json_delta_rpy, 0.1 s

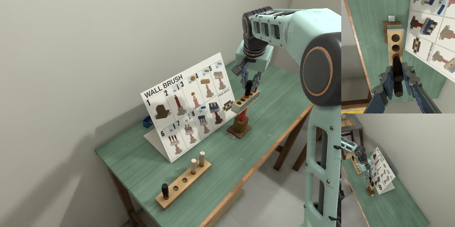R 451 -426 248, 10 -34 -94, 97 26 1, 19. Base. Camera 139 224 751, 56 -47 -69, -68 -73 -5

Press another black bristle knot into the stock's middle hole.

{"arm": {"position": {"x": 0.5, "y": -0.6, "z": -2.1}, "grip": 0.07}}
